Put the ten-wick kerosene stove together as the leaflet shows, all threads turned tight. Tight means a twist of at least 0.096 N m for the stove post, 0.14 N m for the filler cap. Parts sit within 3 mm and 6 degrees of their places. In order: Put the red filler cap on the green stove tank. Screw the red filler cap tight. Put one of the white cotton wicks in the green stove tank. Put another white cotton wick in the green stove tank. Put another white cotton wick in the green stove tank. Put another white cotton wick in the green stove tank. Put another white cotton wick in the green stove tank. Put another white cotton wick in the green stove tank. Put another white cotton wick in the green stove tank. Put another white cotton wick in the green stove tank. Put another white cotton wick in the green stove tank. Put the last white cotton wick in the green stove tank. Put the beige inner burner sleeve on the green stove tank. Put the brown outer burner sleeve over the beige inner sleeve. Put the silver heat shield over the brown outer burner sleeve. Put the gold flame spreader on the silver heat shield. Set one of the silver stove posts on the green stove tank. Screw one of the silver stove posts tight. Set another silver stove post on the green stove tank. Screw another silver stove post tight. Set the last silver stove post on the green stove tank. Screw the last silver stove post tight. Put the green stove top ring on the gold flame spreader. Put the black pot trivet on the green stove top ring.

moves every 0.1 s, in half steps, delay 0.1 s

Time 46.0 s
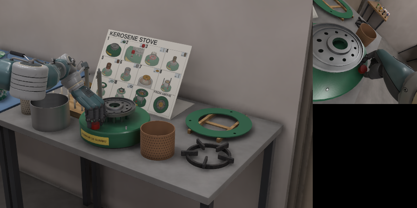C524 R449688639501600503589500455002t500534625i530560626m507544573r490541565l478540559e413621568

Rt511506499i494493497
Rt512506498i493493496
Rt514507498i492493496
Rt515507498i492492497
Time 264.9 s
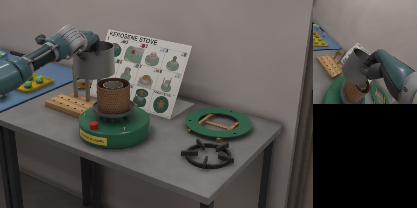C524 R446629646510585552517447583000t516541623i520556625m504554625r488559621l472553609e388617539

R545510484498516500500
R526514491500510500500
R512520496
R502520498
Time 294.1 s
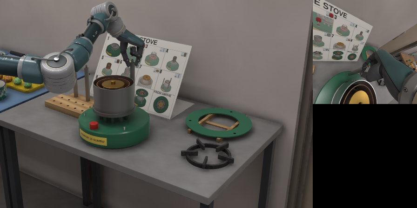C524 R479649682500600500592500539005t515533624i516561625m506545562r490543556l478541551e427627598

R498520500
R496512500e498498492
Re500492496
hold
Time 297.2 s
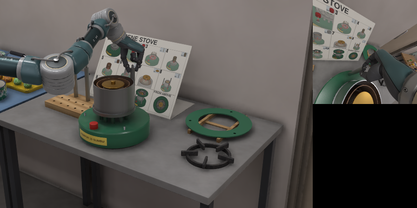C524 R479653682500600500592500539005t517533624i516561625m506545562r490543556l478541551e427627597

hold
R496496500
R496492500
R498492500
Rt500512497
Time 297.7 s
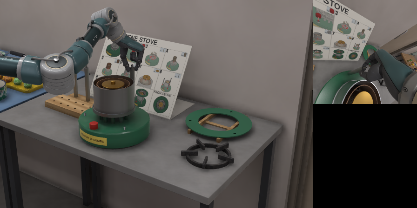C524 R479652682500600500592500539005t517533624i516561625m506545562r490543556l478541551e427627597

hold
hold
hold
hold
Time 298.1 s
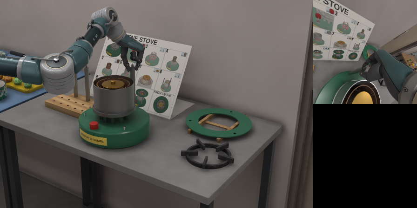C524 R479652682500600500592500539005t516533625i516561625m506545562r490543556l478541551e427627597

hold
hold
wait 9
R496500498
R492500496
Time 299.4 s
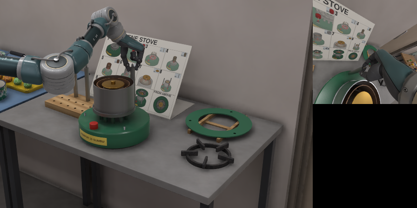C524 R479652682500600500592500539005t516533625i516561625m506545562r490543556l478541551e427627597

R492502496
R494504496
R496506498
R498506500
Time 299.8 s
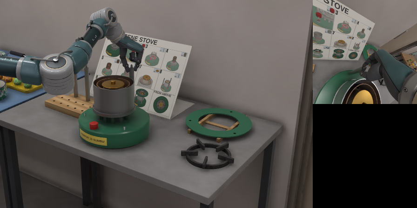C524 R479653681500600500592500539005t516533625i516561625m506545562r490543556l478541551e426627596

R498506500
R498508500
R498500500
hold
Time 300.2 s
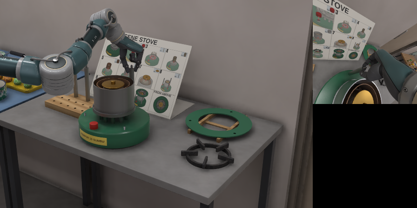C524 R479653682500600500592500539005t516533625i516561625m506545562r490543556l478541551e426627596

hold
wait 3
R496498498
hold
hold
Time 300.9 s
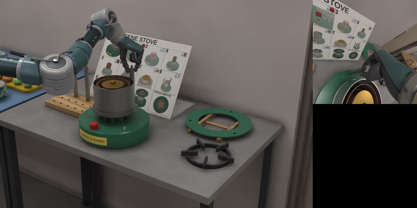C524 R479653681500600500592500539005t516533625i516561625m506545562r490543556l478541551e426627596

hold
R498496500
R498490500t500512496
hold
R496496500
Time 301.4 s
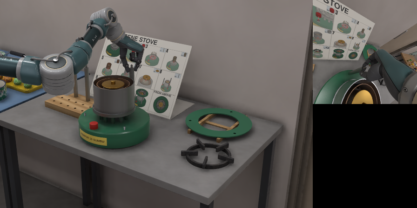C524 R479652681500600500592500539005t516533624i516561625m506545562r490543556l478541551e426627596

hold
hold
hold
hold
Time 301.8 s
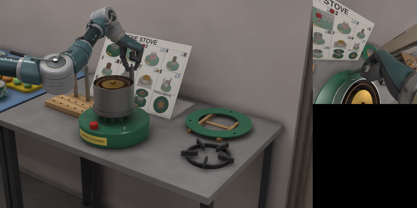C524 R479651682500600500592500539005t515533624i516561625m506545562r490543556l478541551e426627596

hold
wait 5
R498502500
R498504502
R498504502
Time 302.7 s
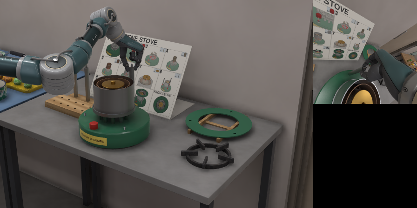C524 R479652682500600500592500539005t515533624i516561625m506545562r490543556l478541551e426627596

R498504502
R498506500
R498506500
R498506498
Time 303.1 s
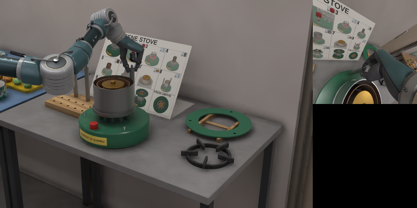C524 R479653682500600500592500539005t515533624i516561625m506545562r490543556l478541551e426628596

R496506498
R496508498
R498510500
R498510500
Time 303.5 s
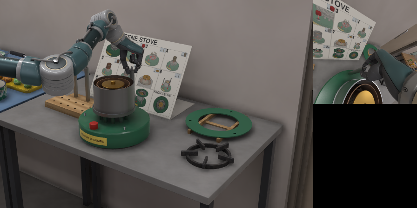C524 R479655682500600500592500539004t515534624i516562625m506545562r490543556l478541551e426628596

R496510500
R496498500
R498498500
hold
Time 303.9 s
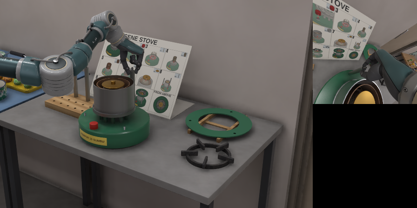C524 R479655682500600500592500539004t515534624i516562625m506545562r490543556l478541551e426628596

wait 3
Rt501507498i501493498m500500501r500500501l500500501
Rt500496500i500504500m500500502r500499502
Rt499495500i501505500m500500503r500499502l500499502
Rt494497500i505503500r500499502l501499502
Rt490501500i510499500m500500502r500500502l501499502
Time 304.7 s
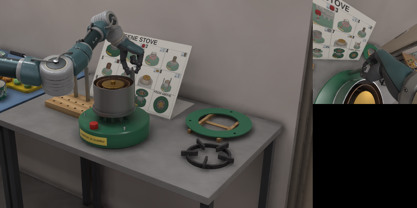C524 R479655682500600500592500539010t514530624i516565625m506545565r490542558l478541552e426628596

Rt488506500i511495500m500500502
Rt492507500i508493500r500500501l500500501
Rt499509500i501492499m500500502r500500501l500500501
Rt507511499i496489498
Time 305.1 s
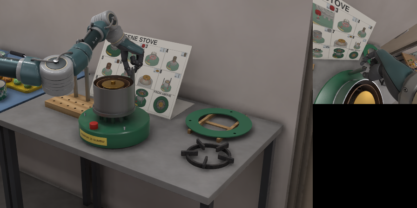C524 R479655682500600500592500539002t502535624i529560625m506545567r490542559l478540554e426628596

Rt511512498i494488496r500500501
Rt511507499i495492497l501500501
hold
Rt511508498i496492497
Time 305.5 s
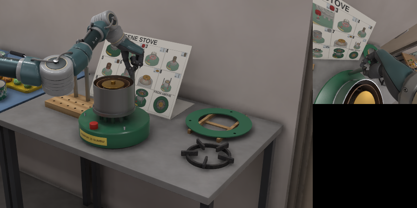C524 R479655682500600500592500539000t505538625i525557625m506545568r490542561l479540555e426628596

Rt511509497i496491496m500500501
Rt511510496i495490496
Rt511511496r500500501
R496500498t511512496i496489496
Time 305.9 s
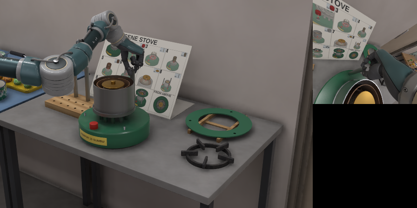C524 R479655682500600500592500539002t508535624i521560626m506545569r490542561l479540556e426628596

Rt510513495
Rt508514495
Rt502499500i498501500
Rt501496500i498504500
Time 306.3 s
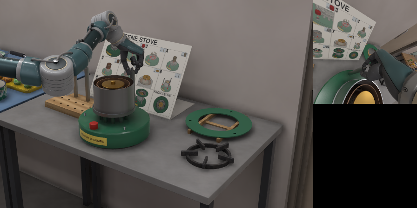C524 R479655682500600500592500539004t515534624i516561626m506545569r490542562l479540556e426628596

Rt501496500i499505500
Rt498497499i503503499
Rt491500500i508500500
Rt487504500i512496500
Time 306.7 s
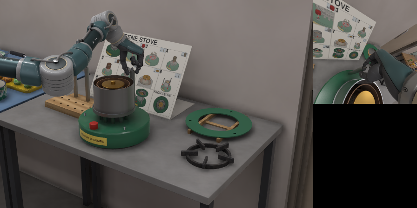C524 R479655682500600500592500539011t514530624i517566625m506545569r490542562l479540556e426628596

Rt488507500i511494500
Rt495508499i505493499
Rt504510499i498490498
Rt510512498i494487496
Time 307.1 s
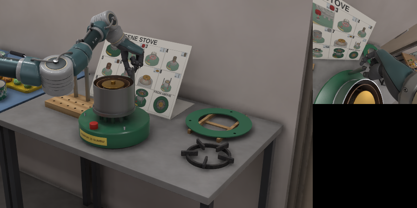C524 R479655682500600500592500539000t502537624i529559625m506545569r490542562l479540556e426628596

Rt511508499i494490497
Rt510507499
Rt510507499i495491497
Rt511508498i496491496
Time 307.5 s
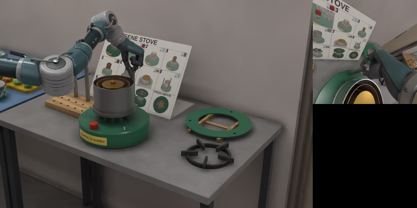C524 R479655682500600500592500539000t506538624i525558625m506545569r490542562l479540556e426628596

Rt511509497i496490496
Rt511510496i496489495
Rt511511495i496489495
Rt510512495i496488495
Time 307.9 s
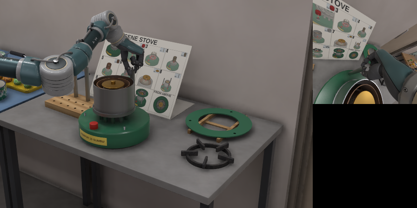C524 R479655682500600500592500539002t510535624i521560626m506545569r490542562l479540556e426628596

hold
Rt503500500i497500500
Rt502498500i499503500
Rt501495500i499504500
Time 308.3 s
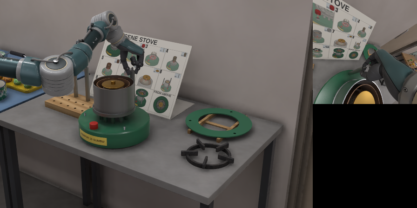C524 R479655682500600500592500539006t515533624i515563625m506545569r490542562l479540556e426628596

Rt499496500i501503500
Rt493498500i506501500
Rt488503500i511498500
Rt487506500i512494500
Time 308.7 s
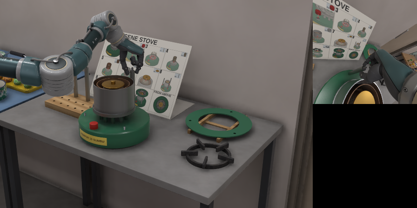C524 R479655682500600500592500539011t512529624i519566625m506545569r490542562l479540556e426628596

Rt492508500i507493500
Rt500509499i500491498
Rt508512498i495489497
Rt511512498i494488496
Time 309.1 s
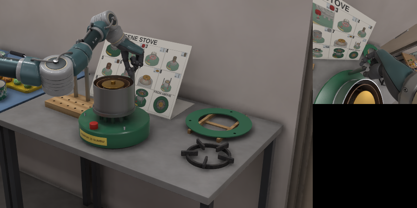C524 R479655682500600500592500539000t503539624i527557625m506545569r490542562l479540556e426628596

Rt511507499i495491497
hold
Rt511507498i496491496
Rt511509497i495491496
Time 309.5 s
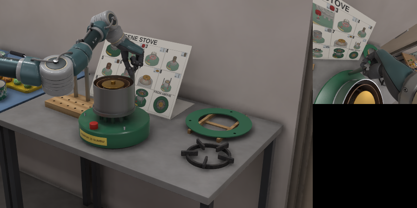C524 R479655682500600500592500539000t506538624i525558625m506545569r490542562l479540556e426628596

Rt511510497
Rt511511496i496489496
Rt510512495i496488495
Rt509513495
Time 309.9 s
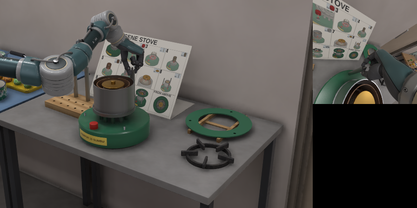C524 R479655682500600500592500539003t511535625i520561626m506545569r490542562l479540556e426628596

Rt508514495
Rt502499500i499501500
Rt501495500i499504500
Ri499504500
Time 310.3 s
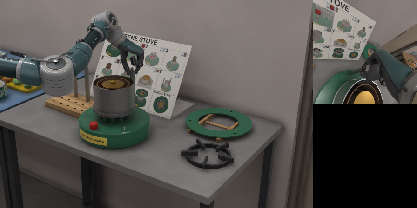C524 R479655681500600500592500539006t515533624i515563625m506545569r490542562l479540556e426628596

Rt496497500i504502500
Rt490501500i509499500
Rt487505500i512496500
Rt489507500i510494500
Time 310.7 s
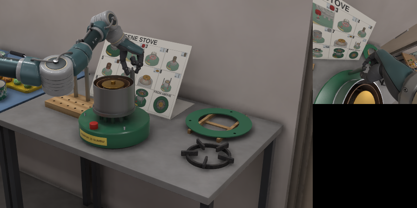C524 R479655682500600500592500539010t509530625i522565625m506545569r490542562l479540556e426628596

Rt497508499i504493499
Rt505511499i497490498
Rt511513498i494487496
Rt511507499i494491497
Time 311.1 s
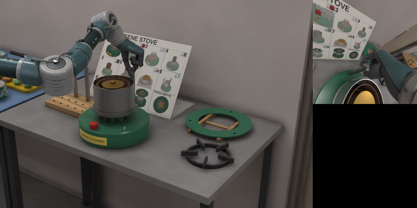C524 R479655682500600500592500539000t504539624i527557625m506545569r490542562l479540556e426628596

hold
Rt511507498
Rt511509497i496491496
Ri496490496
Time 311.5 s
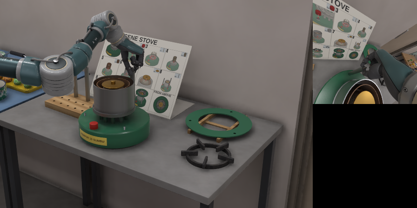C524 R479655682500600500592500539000t507537625i524559625m506545569r490542562l479540556e426628596

Rt511511496i496489496
Ri496488496
Rt510513495
hold
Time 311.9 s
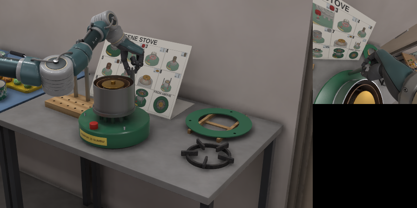C524 R479655682500600500592500539004t512534625i518561626m506545569r490542562l479540556e426628596

Rt503500499i498500499
Rt501497500i498503500
Rt501495500i498505500
Rt498497500i501503500
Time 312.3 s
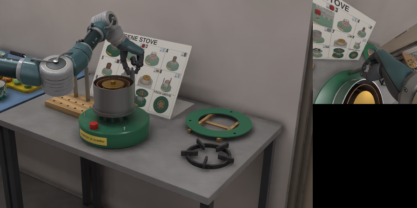C524 R479655682500600500592500539007t515532624i515564626m506545569r490542562l479540556e426628596

Rt493499500i507501500
Rt488504500i512497500
Rt488506500i512494500
Rt493508499i506493499
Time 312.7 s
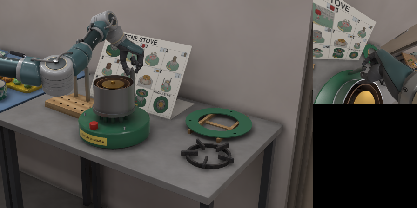C524 R479655682500600500592500539008t506531625i525564626m506545569r490542562l479540556e426628596

Rt502510499i499491498
Rt509512498i494488496
Rt510512498i494488496
Rt511507499i496491497
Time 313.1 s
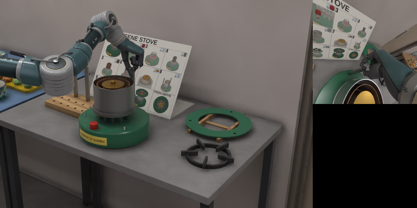C524 R479655682500600500592500539000t504540624i526557625m506545569r490542562l479540556e426628596

Ri496491497
Rt511507498i495491496
Rt512508497
Ri495490495
